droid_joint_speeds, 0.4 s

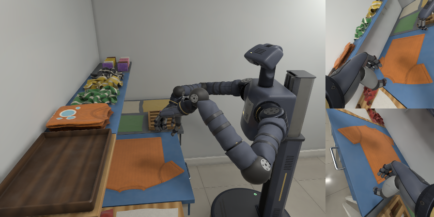R joints 73 38 -69 103 71 -67 14, 553 -74 891, 0 0 -100, 67 74 0, 39, tips 15 20 124, 21 74 125, 4 74 125, -12 75 122, -28 77 109. L joints 71 64 -34 110 80 -84 7, 531 308 1079, 21 3 -98, -86 49 -17, 40, tips 15 -19 124, 21 -74 125, 4 -75 125, -12 -75 122, -28 -77 109. Torso joints 592. Base. Camera 461 1144 1556, 10 -91 -41, -100 -9 -2

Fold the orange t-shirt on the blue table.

[0.05, -0.19, -0.01, -0.52, 0.54, 0.04, -1.06, 0.59, 0.000, 0.000, 0.000, 0.000, 0.000, 0.000, 0.000, 0.000, 0.000, 0.000, 0.000, 0.000, 0.000, 0.000, 0.000, -0.40, 0.04, -0.09, 0.22, 0.05, 0.25, -0.10, 0.58, 0.000, 0.000, 0.000, 0.000, 0.000, 0.000, 0.000, 0.000, 0.000, 0.000, 0.000, 0.000, 0.000, 0.000, 0.000, -0.001, 0.000, 0.000, 0.000]
